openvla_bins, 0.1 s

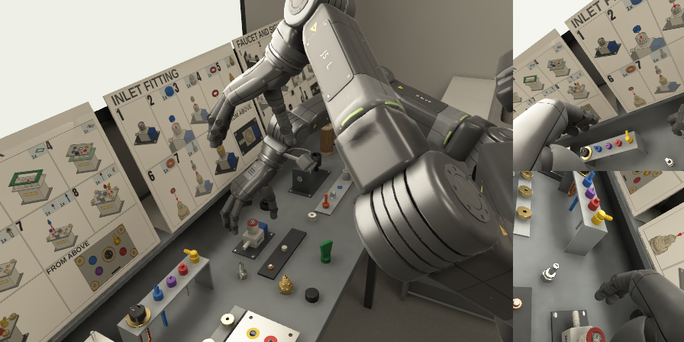R -7 113 926, 6 86 51, -90 26 -34, 87, tips 15 -3 124, 24 96 125, 6 101 125, -10 40 66, -22 39 59. L -3 -56 666, 7 86 50, 97 6 -23, 96, tips 15 12 123, 21 -106 124, 4 -106 125, -13 -107 122, -28 -104 102. Base. Camera 638, -6 -86 -51

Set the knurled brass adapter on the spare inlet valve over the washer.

132 133 120 128 129 129 172 128 131 128 128 123 128 128 125 128 128 128 128 128 128 128 128 128 128 128 128 128 255 128 128 128 128 128 128 128 128 128 128 128 128 128 128 128 128 128 128
